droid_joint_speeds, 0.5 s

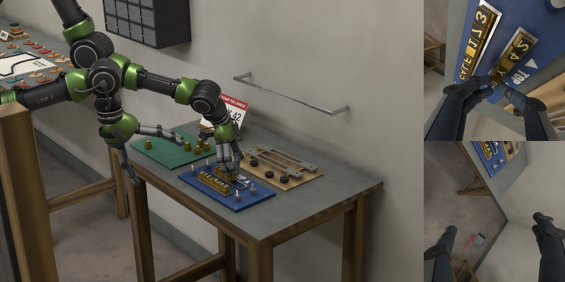R joints 2 -31 135 0 -102 0, 362 -231 229, 67 -2 -74, 74 -2 67, 126, tips 0 -75 146, 12 74 147, -12 74 147. L joints -20 16 60 -26 -56 -86, 585 34 46, 12 -37 -92, 58 78 -23, 6, tips 0 12 145, 12 -13 146, -12 -9 145. Torso joints 825. Base. Camera 348 -1615 888, 10 91 -41, 99 -13 -4

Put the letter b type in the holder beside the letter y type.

[0.00, 0.00, 0.00, 0.00, 0.00, 0.00, 0.00, 0.000, 0.000, 0.000, 0.000, 0.000, 0.000, 0.000, 0.000, 0.000, 0.00, 0.00, -0.03, -0.01, 0.03, 0.01, 0.97, 0.000, 0.005, 0.002, 0.000, -0.011, 0.005, 0.000, 0.000, 0.000, 0.000, 0.000, 0.000, 0.000]
